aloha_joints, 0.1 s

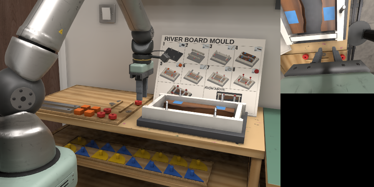R joints 34 26 25 109 -15 48 -91, 504 -119 90, 0 0 -100, -100 2 0, 34. Torso joints 472. Base. Camera -430 -472 375, 90 35 -27, 36 -93 2
[0.600, 0.459, 0.434, 1.904, -0.260, 0.830, -1.584, 0.31, 0.472, 0.000, 0.000, 0.000]

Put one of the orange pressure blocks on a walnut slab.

[0.498, 0.430, 0.449, 1.972, -0.257, 0.793, -1.457, 0.31, 0.472, 0.000, 0.000, 0.000]
